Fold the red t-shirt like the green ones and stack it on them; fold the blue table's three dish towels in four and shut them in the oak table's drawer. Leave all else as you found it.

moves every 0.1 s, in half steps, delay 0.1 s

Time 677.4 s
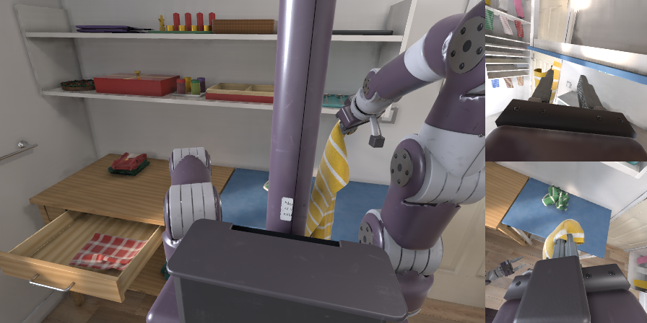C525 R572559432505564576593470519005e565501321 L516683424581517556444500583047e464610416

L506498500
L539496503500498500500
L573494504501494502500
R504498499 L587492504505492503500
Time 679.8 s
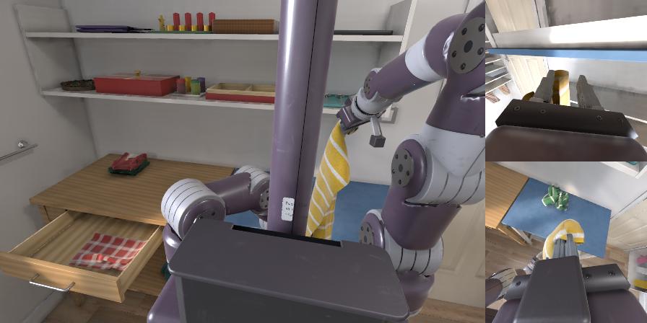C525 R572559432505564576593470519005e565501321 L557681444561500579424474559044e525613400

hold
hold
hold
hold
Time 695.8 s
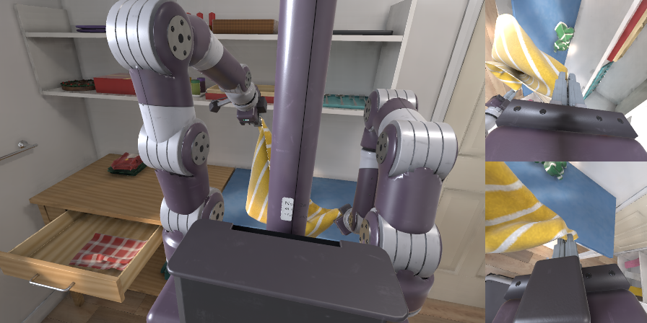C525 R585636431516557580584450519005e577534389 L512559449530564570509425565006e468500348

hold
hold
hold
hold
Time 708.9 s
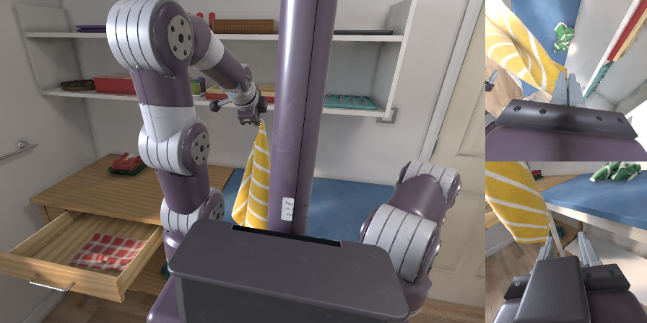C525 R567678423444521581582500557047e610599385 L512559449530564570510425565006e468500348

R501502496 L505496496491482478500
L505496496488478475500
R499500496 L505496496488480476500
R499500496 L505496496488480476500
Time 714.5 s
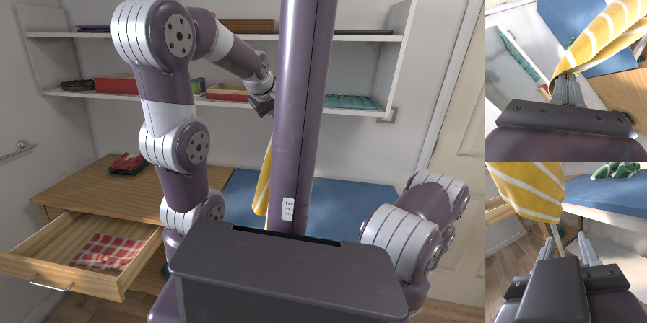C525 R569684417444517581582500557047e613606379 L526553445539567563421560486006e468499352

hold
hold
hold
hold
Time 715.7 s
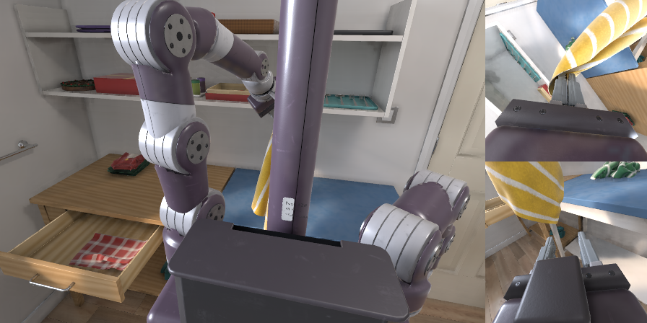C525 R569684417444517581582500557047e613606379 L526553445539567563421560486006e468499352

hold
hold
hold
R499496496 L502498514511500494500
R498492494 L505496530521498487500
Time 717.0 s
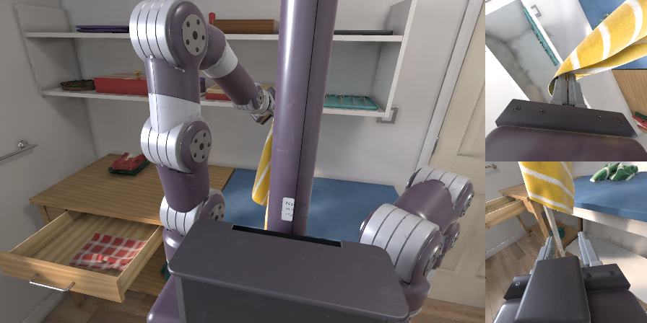C525 R568680415445518582583500556047e614603378 L528552458546534582434575506006e472499358

R496488495 L490498503513488489500
R496490495502502499500 L485496500501480496500
R496490495502502499500 L481496500496474499500
R494488495503502501500 L479498500496472501500
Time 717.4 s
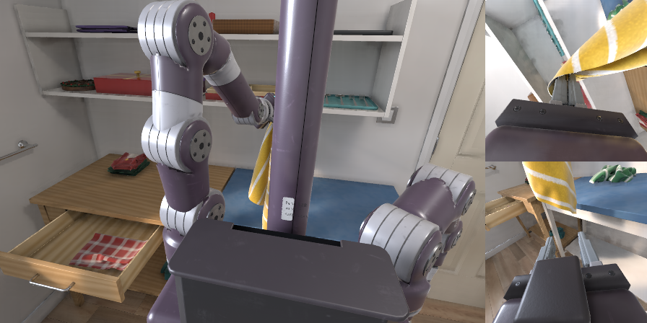C525 R568678414446518582584500555047e614601377 L526552460540522589438578508006e473499361

R492488496503502501500 L476500503496472501500
R492490496 L472498505498472501500
R492490496500502500500 L470498503498470501500
R492490494 L471498503500470500500
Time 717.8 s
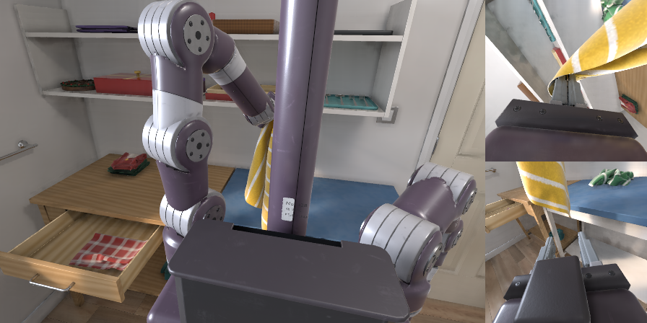C525 R567676414447516583585499553047e614600377 L521552460521525595437578493006e474499361

R490490495501502502500 L475498502503472501500
R491490497 L475498502502472499500
R491490497 L477500499495470497500
R491490497502502499500 L478500496491468497500
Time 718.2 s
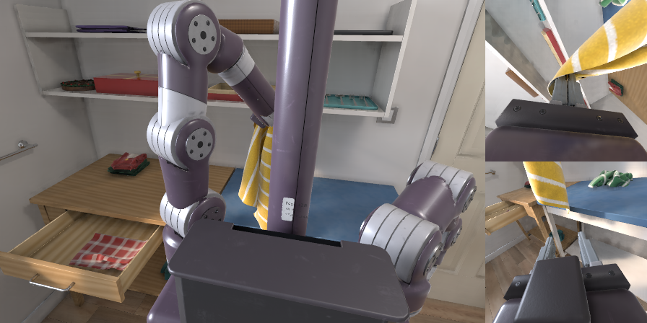C525 R565674413448516584585500552047e613599377 L515552461500525597440577480006e476499364

R491488497 L481500493489468497500
R489488497 L481500491489468497500
R489490497503502501500 L480502490489468497500
R488490495 L479502488491468497500
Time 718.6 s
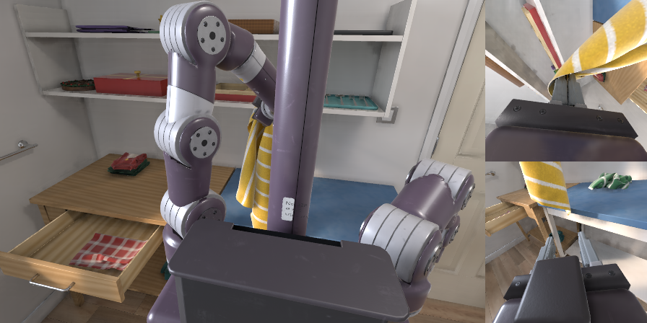C525 R563672412449516585586500551047e612598378 L511553460478533592449576460006e480499367

R486490496500502500500 L481502487493466498500
R486488496500502500500 L481502487496466499500
R489488497 L483502486497466499500
R489490497503502501500 L485500486499466498500
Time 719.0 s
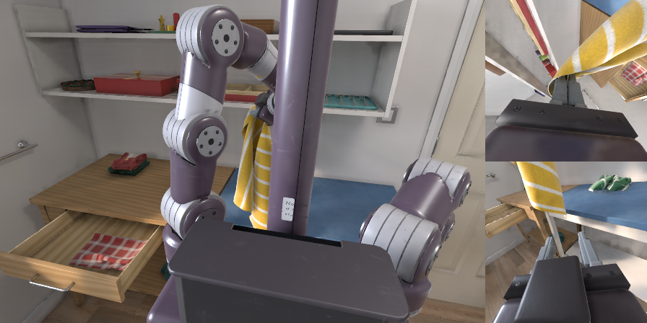C525 R561670412451515586587500550047e610598379 L507553457457539581461574444006e486500371

R486490496 L486500488496470495500
R488490495 L486498488493472490500
R489490497 L485498486490472488500
R487488498 L488498487490470488500
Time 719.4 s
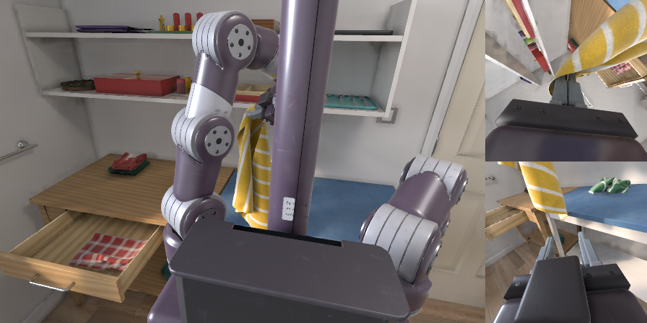C525 R559668411452514586587500549047e608597381 L505554455443542570476573436006e491501375

R489488497503502501500 L488498487493470490500
R488490495 L488500487493470492500
R488490495 L489500487493470492500
R488488495 L489498487494470494500
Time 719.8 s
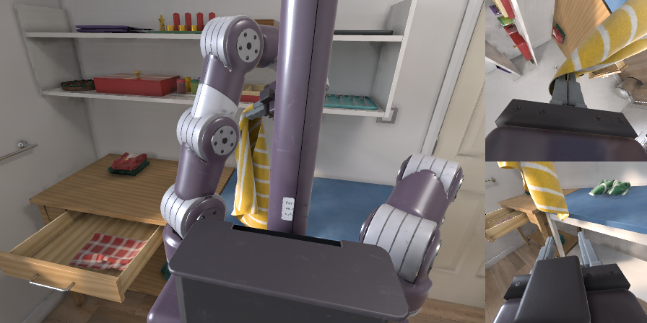C525 R557666411452513587588500548047e606597382 L503554452433552553497569428006e494503379

R489488497 L489498487494470495500
R489490497503500501500 L491500486497470497500
L495500491499482498500
R495498497 L496498495500494500500
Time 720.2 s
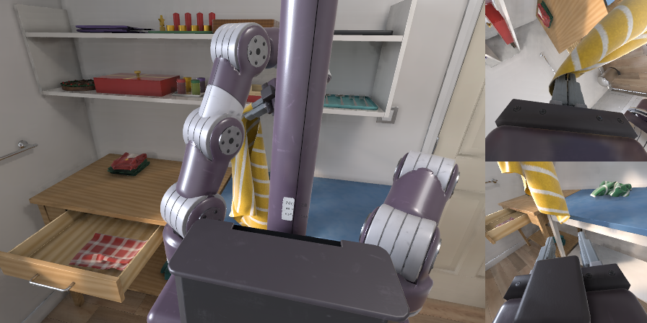C525 R555664411452512587588500548047e604596384 L502554449425557532519566427006e498505384

hold
L497498497
R499498498
hold
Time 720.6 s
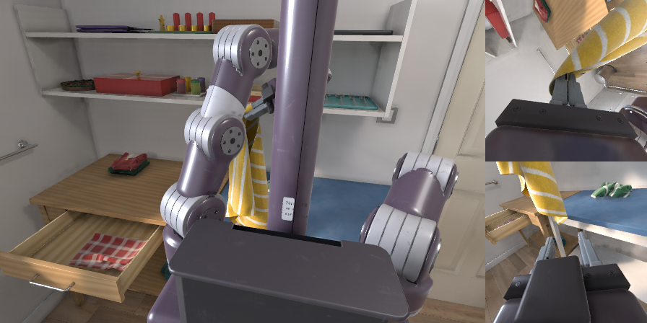C525 R554664410452512587588500548047e603596384 L502553448424557530521565427006e498505385

hold
hold
hold
hold
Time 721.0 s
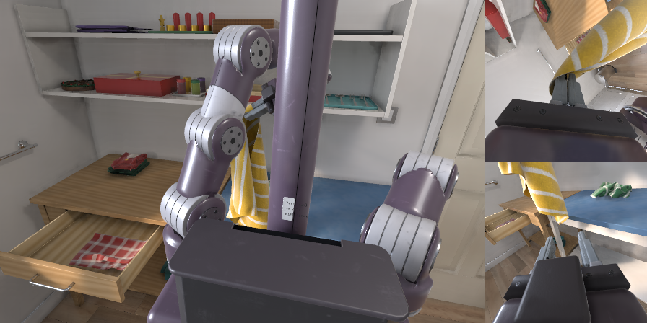C525 R554664410452512587588500548047e604596384 L502554449424557530520565427006e498505385

hold
hold
hold
hold
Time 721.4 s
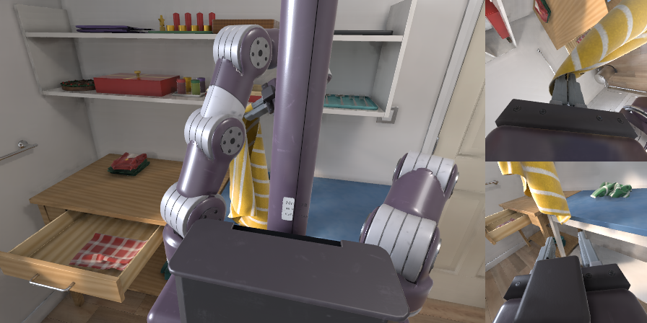C525 R554664410452512587588500548047e604596384 L502554449424557530520565427006e498505385

hold
hold
hold
hold
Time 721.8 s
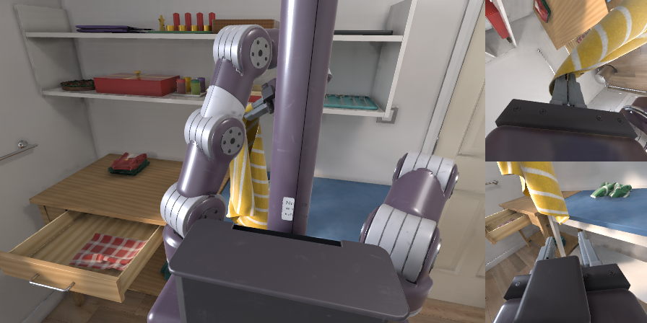C525 R554664410452512587588500548047e604596384 L502554449424557530520565427006e498505385

hold
hold
hold
hold
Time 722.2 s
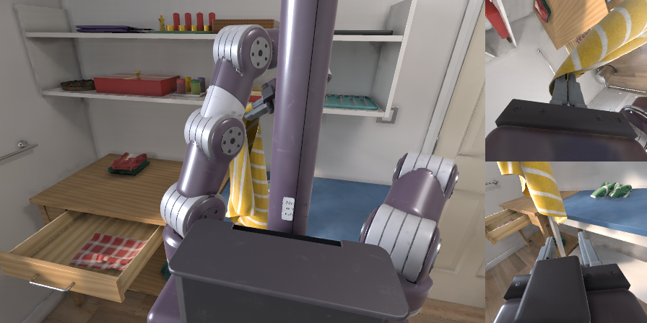C525 R554664410452512587588500548047e604596384 L502554449424557530520565427006e498505385

hold
hold
hold
hold
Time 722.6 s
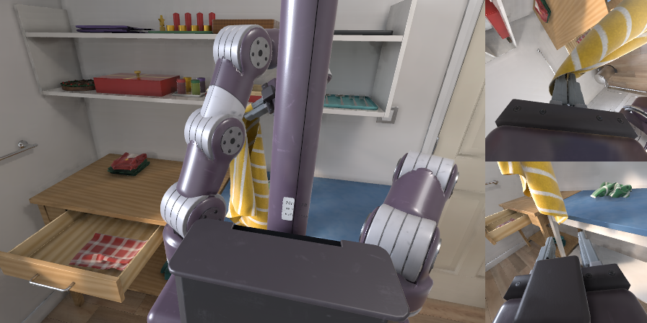C525 R554664410452512587588500548047e604596384 L502554449424557530520565427006e498505385

hold
hold
hold
hold
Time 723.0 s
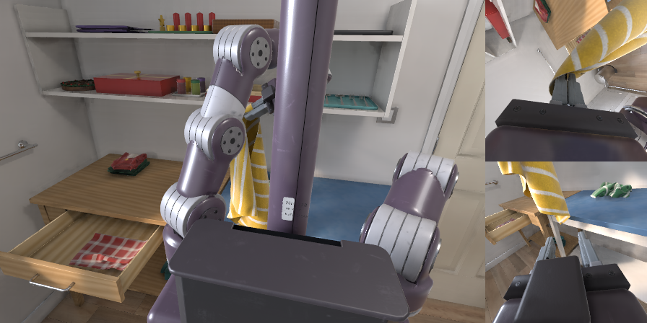C525 R554664410452512587588500548047e604596384 L502554449424557530520565427006e498505385

hold
hold
hold
R481516514500500500504
R465536530501498502508
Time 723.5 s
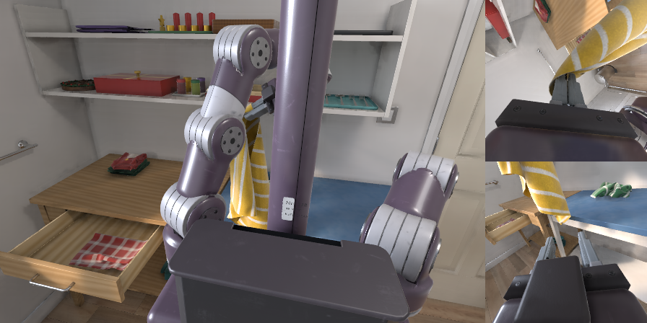C525 R554664410452512587588500548047e604596384 L502554449424557530520565427006e498505385

R459544536501496502500
R461542535500496500504
R462542533
R462544531500498500504
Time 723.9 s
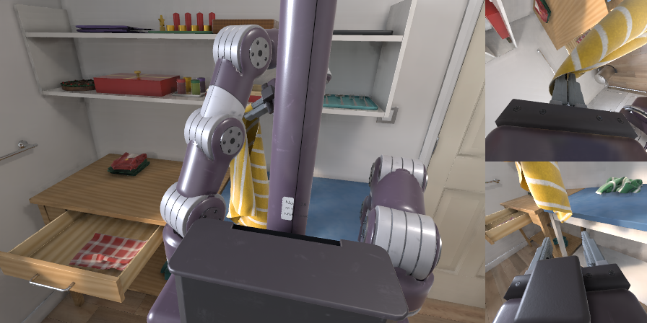C525 R547673418450511586586501551059e587603393 L501554449424557530520565427006e498505385

R462544533
R461546535500498500505
R461544535
R465540530
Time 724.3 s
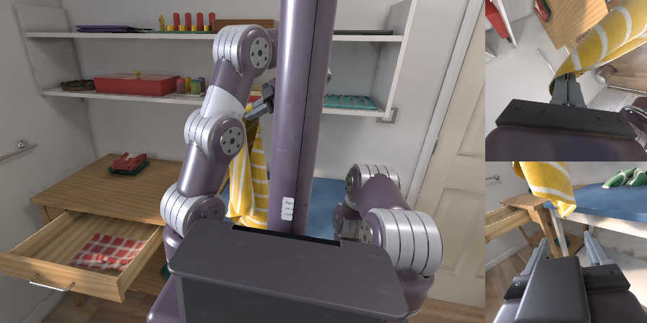C525 R539683425448510585585501552068e572611396 L501554449424557530520565427006e498505385

R478524517
hold
hold
R499500498
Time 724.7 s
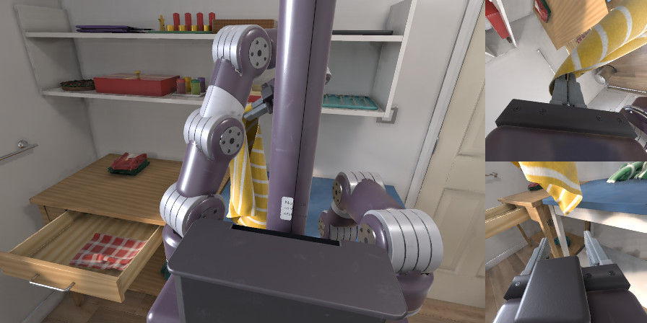C525 R534688429448510585585501552068e564615396 L501554449424557530521565427006e498505385

R499500498502500499500
hold
hold
hold
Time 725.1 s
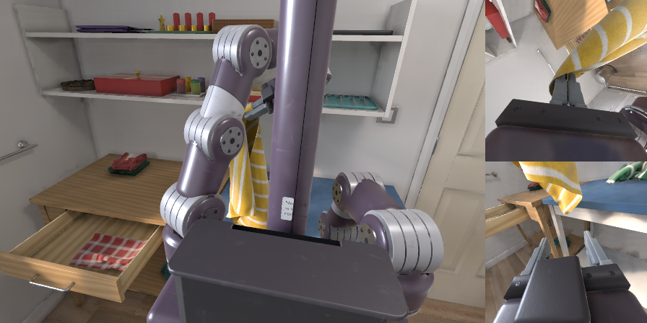C525 R534689429448510585585500552068e564616396 L501554449424557530521565427006e498505385

hold
hold
R490496514497488499497 L498496482
R481492527495476497496 L499492465
R479490532497472497500 L501490456
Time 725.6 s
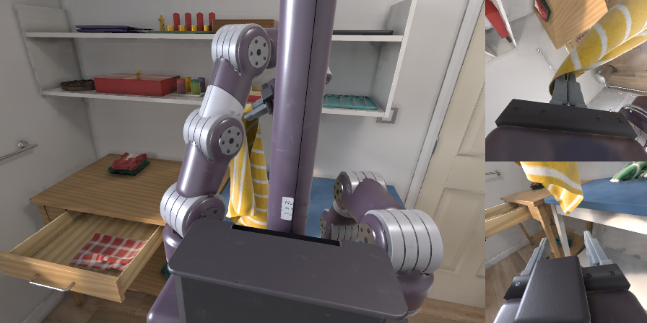C525 R533688431443511582582500557064e565615397 L501553446424557530520566427006e498505384

R478490530497472499500 L498492454
R479490532500470500500 L499492456
R479488532500470500496 L499490458
R479490532503470501500 L499490458
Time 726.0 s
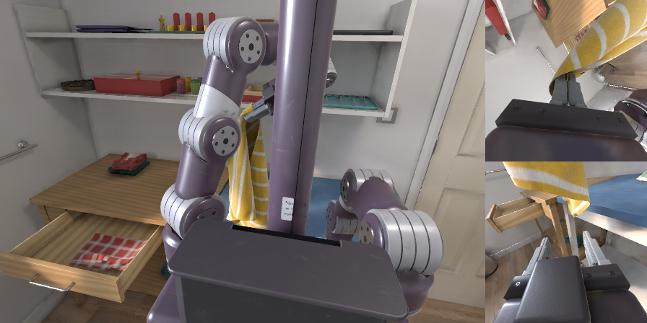C525 R528686438428512568568501573060e570611401 L501552437424557531520566427006e495503379

R479490532503472503500 L497492457
R478490530503472503500 L499492456
R479490528505474503500 L499492458
R486494517503484503500 L498496473
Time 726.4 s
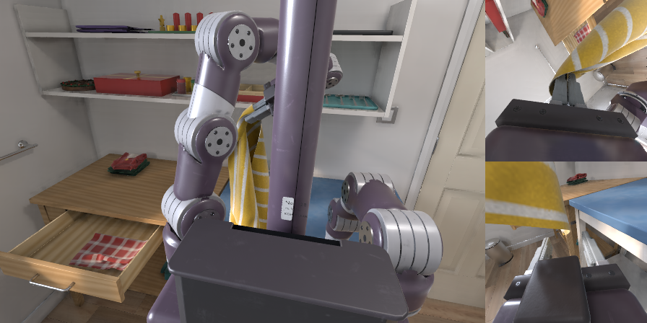C525 R523685445415508552552500586060e572611404 L501550429424557531520566427006e492501374

R495496506501494502497 L499498490
hold
hold
hold
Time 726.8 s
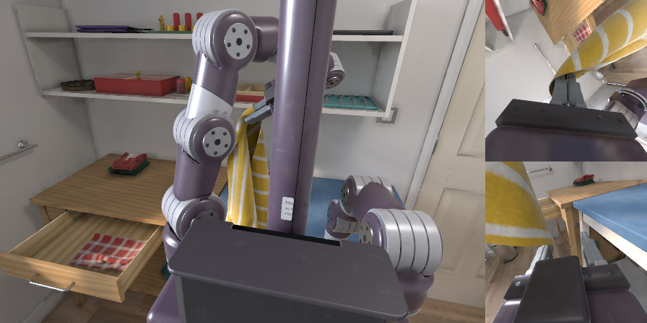C525 R522684447412507547547500588057e572613405 L501550427424557530520566427006e491501373

hold
hold
hold
R499498496
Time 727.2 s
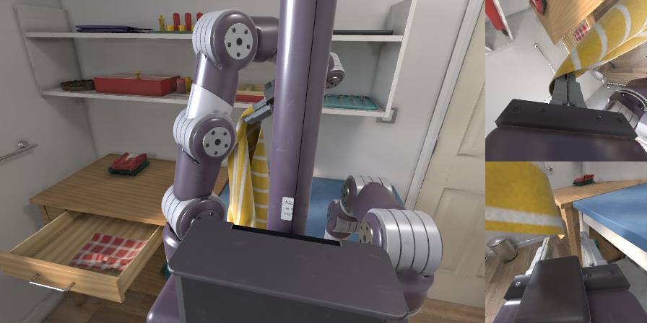C525 R522684447412507547547500588057e572613405 L501550427424557530520566427006e491501373

hold
hold
hold
hold
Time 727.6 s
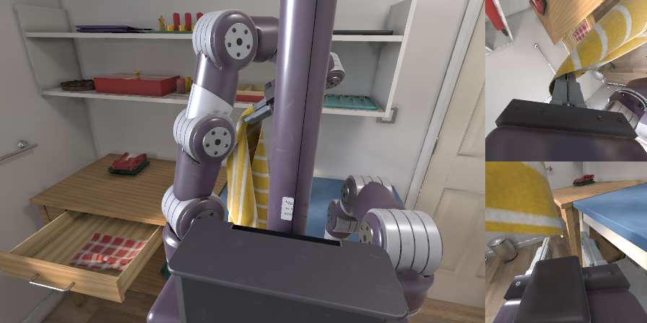C525 R522684447412507547547500588057e572613405 L501550427424557530520566427006e491501373

hold
hold
hold
hold
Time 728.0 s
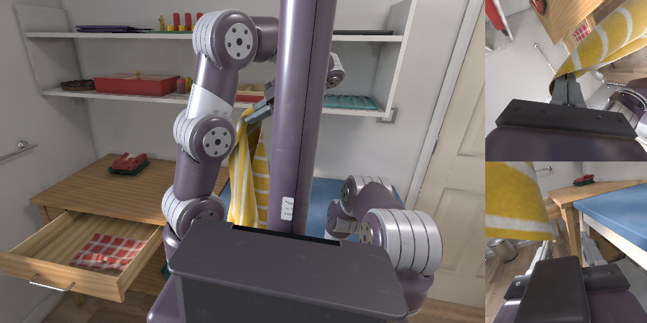C525 R522684447412507547547500588057e572613405 L501550427424557530520566427006e491501373

hold
hold
hold
hold
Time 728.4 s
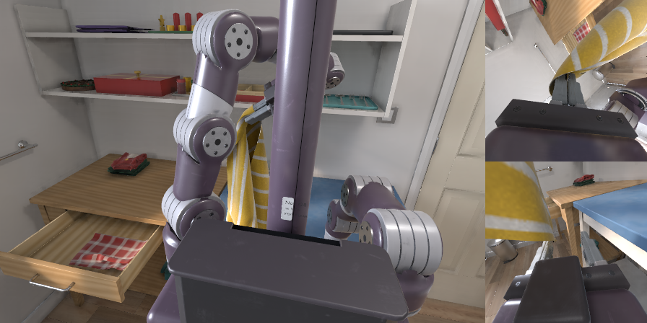C525 R522684447412507547547500588057e572613405 L501550427424557530520566427006e491501373

hold
hold
hold
hold
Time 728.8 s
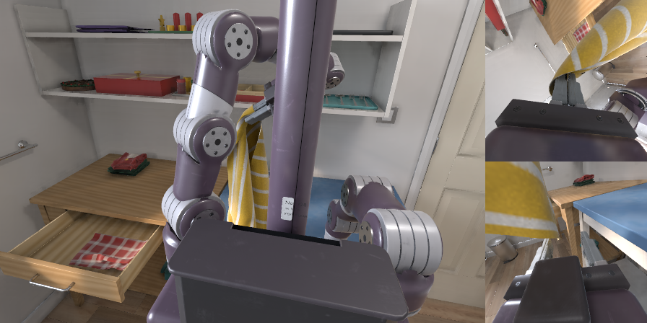C525 R522684447412507547547500588057e572613405 L501550427424557530520566427006e491501373

hold
hold
hold
hold
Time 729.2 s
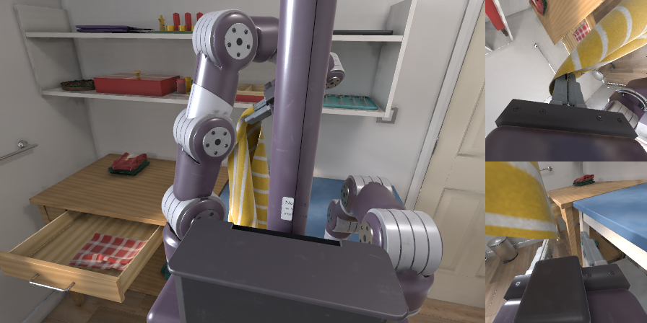C525 R522684447412507547547500588057e572613405 L501550427424557530520566427006e491501373

hold
hold
hold
hold
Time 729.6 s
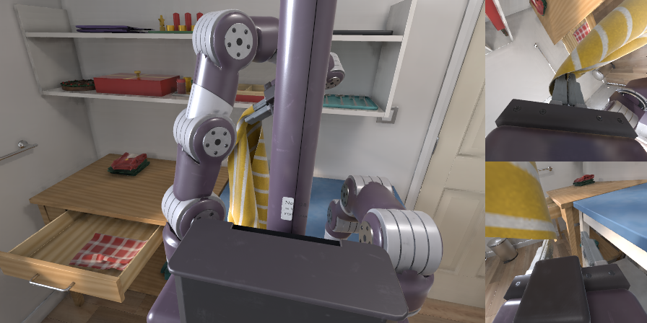C525 R522684447412507547547500588057e572613405 L501550427424557530520566427006e491501373

hold
hold
hold
hold
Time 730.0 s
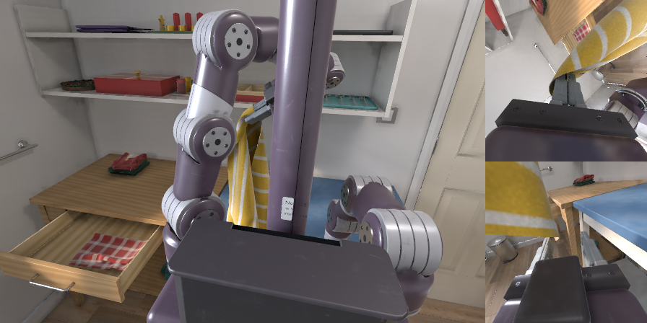C525 R522684447412507547547500588057e572613405 L501550427424557530520566427006e491501373

hold
hold
hold
hold
